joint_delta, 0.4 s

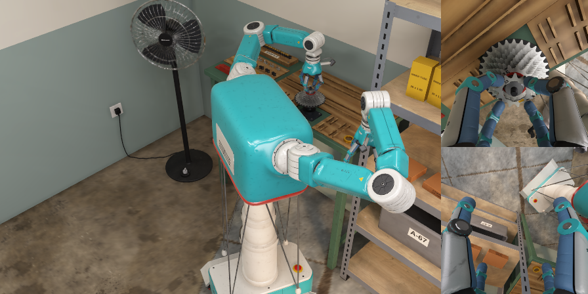R joints 86 93 -41 137 -50 103 163, 254 -299 260, 0 0 -100, 0 100 0, 126, tips 0 -73 123, 72 0 123, 0 72 123, -72 0 123. L joints 69 79 -51 123 -80 97 5, 375 306 145, 0 0 -100, 55 -83 0, 42, tips 0 26 123, 28 0 123, 0 -29 123, -29 0 123. Torso joints 416. Base. Camera -471 -1231 1263, 20 74 -64, 95 -31 -7

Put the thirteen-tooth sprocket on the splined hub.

Ri500500500r500500500 L495498497499494496505486t500487495i479500492m500522491r522500492 B500500500
